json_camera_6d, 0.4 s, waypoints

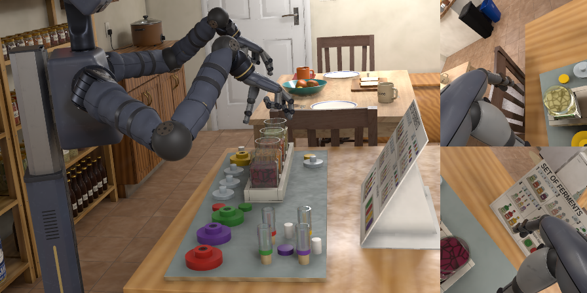R 128 -80 1691, 8 96 28, 98 -13 17, 96, tips 15 -12 123, 23 106 124, 6 106 125, -10 40 67, -21 39 60. L 113 -248 2128, 8 96 28, -98 13 -17, 96, tips 15 12 123, 23 -106 124, 6 -106 125, -10 -40 66, -21 -38 60. Base. Camera 669, -8 -96 -28
{"right": {"position": [0.128, -0.080, 1.691], "rotation": [-0.194, -0.259, 0.946, 0.978, -0.127, 0.166], "gripper": 0.096, "thumb": [0.015, -0.012, 0.123], "index": [0.023, 0.106, 0.124], "middle": [0.006, 0.106, 0.125], "ring": [-0.010, 0.040, 0.067], "little": [-0.021, 0.039, 0.060]}, "left": {"position": [0.113, -0.248, 2.128], "rotation": [0.195, 0.257, -0.946, -0.978, 0.127, -0.167], "gripper": 0.096, "thumb": [0.015, 0.012, 0.123], "index": [0.023, -0.106, 0.124], "middle": [0.006, -0.106, 0.125], "ring": [-0.010, -0.040, 0.066], "little": [-0.021, -0.038, 0.060]}, "base": [0.000, 0.000, 0.000]}

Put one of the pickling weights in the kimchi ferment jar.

{"right": {"position": [0.128, -0.081, 1.692], "rotation": [-0.194, -0.257, 0.947, 0.978, -0.127, 0.166], "gripper": 0.096, "thumb": [0.015, -0.012, 0.123], "index": [0.023, 0.106, 0.124], "middle": [0.005, 0.106, 0.125], "ring": [-0.010, 0.040, 0.067], "little": [-0.021, 0.039, 0.060]}, "left": {"position": [0.113, -0.248, 2.129], "rotation": [0.195, 0.256, -0.947, -0.978, 0.128, -0.167], "gripper": 0.096, "thumb": [0.015, 0.012, 0.123], "index": [0.023, -0.106, 0.124], "middle": [0.005, -0.106, 0.125], "ring": [-0.010, -0.041, 0.066], "little": [-0.021, -0.038, 0.060]}, "base": [0.000, 0.000, -0.201]}
